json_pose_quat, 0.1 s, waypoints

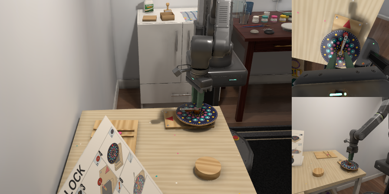R 469 -175 84, 0 0 -100, -93 -36 0, 26. Camera 1432 -363 686, -86 -1 -51, 1 100 -3
{"arm": {"position": [0.469, -0.175, 0.084], "rotation": [0.000, -0.824, 0.566, 0.001], "gripper": 0.026}}

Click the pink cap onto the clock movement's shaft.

{"arm": {"position": [0.481, -0.219, 0.095], "rotation": [0.001, -0.745, 0.667, 0.001]}}
